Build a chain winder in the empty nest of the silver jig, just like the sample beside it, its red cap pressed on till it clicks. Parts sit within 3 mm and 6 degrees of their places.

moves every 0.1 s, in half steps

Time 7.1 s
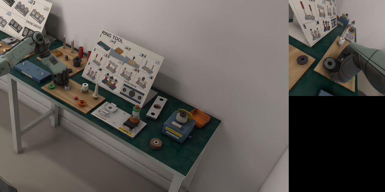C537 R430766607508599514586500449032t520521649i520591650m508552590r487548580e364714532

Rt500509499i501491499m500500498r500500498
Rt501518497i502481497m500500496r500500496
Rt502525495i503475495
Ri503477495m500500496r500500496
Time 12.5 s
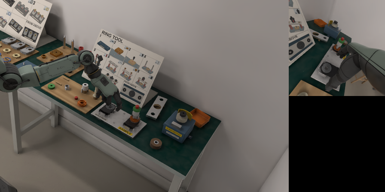C537 R500752558508599514586500448115t519488648i530624650m507622650r487549580e393709520

hold
hold
hold
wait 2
R498496504498492501500t500508501i500494501m500496500
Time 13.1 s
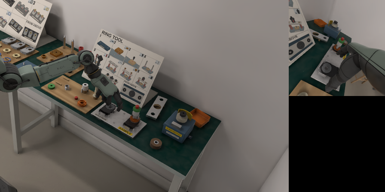C537 R500752558508599514586500449115t519487647i531625649m508626650r487549580e393709520

R494494509498484501500t500511501i500490501m500492500
R491492512497482502500t500513501i500488501m500489501
R489490516497480502500t500511500i500490500m500489500
R486488520497478502500t500511500i500490500m500489500
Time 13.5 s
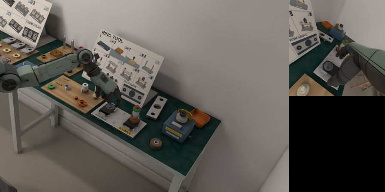C537 R498750561505599512593500462090t520503649i531611650m508613650r487549580e392709519

R484486524497476502500t500511500i500490500m500489500
R480484529496476500500t500511500i500489500m500489500
R478482532496476500500t500512500i500490500m500489500
R476480533497474502500t500510500i500490500m500489500
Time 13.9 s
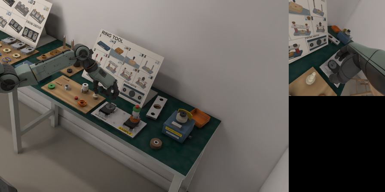C537 R493746568502600509598500480063t519516649i531598650m508599650r487549580e390710520

R478478532497474502500t500510500i500490500m500489500
R478480532496474500500t500508500i500489500m500489500
R478480532496474500500t500508500i500494500m500490500
R476480533496474500500t500502500i500494500m500495500
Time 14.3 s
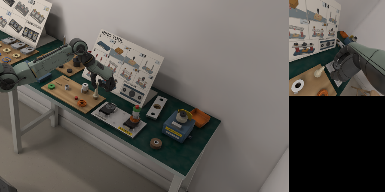C537 R488742574500600506600500500041t519526649i531587650m508586650r487549580e389710521

R478480532496474500500t500503500m500496500
R479482531496476500500i500496499
R482482528497476502500t501510498i499494498m500494498r500500498
R484486524497478499500t500501500i500500499m501500500r500499500
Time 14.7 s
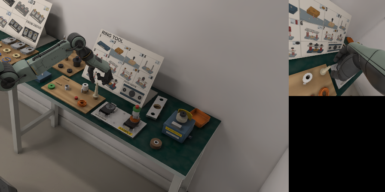C537 R483738581500600502598500519031t520531648i530581649m508581649r487549579e389710522

R486488520497480499500i500502500m500501500r500500501
R489492513497480499500r500500501
R493492511497482499500i500501501
R496500505498490501500
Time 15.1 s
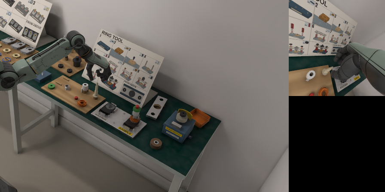C537 R481736584500600500595500532036t519529649i531584650m508584650r487549580e389710523

hold
R500504500500498500500
hold
hold
hold
